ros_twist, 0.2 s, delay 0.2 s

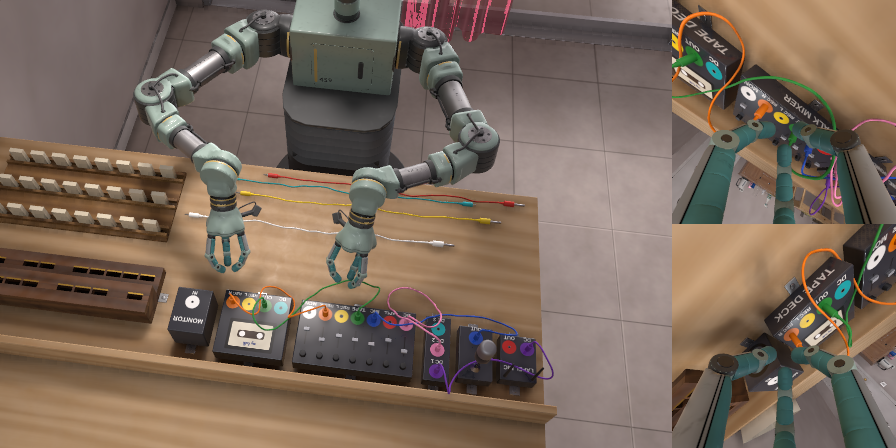R 671 -200 119, 58 9 -81, 75 31 58, 19, tips 0 -18 146, 15 10 146, -14 10 146. L 665 85 115, 56 -11 -82, -74 38 -55, 24, tips 0 20 147, 17 -10 147, -17 -10 147. Base. Camera 1314 124 1511, -49 -5 -87, -13 99 1

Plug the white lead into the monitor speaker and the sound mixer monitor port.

right_twist: {linear: {x: -0.123, y: -0.051, z: -0.024}, angular: {x: -0.62, y: 0.55, z: 0.65}}
right_gripper: {position: 0.021}
right_thumb: {thumb_x: 0.000, thumb_y: 0.000, thumb_z: 0.000}
right_index: {index_x: 0.000, index_y: 0.000, index_z: 0.000}
right_middle: {middle_x: 0.000, middle_y: 0.000, middle_z: 0.000}
left_twist: {linear: {x: -0.123, y: 0.120, z: -0.023}, angular: {x: 0.65, y: 0.44, z: -0.73}}
left_gripper: {position: 0.023}
left_thumb: {thumb_x: 0.000, thumb_y: 0.000, thumb_z: 0.000}
left_index: {index_x: 0.000, index_y: 0.000, index_z: 0.000}
left_middle: {middle_x: 0.000, middle_y: 0.000, middle_z: 0.000}
cmd_vel: {linear: {x: 0.000, y: 0.000}, angular: {z: 0.00}}
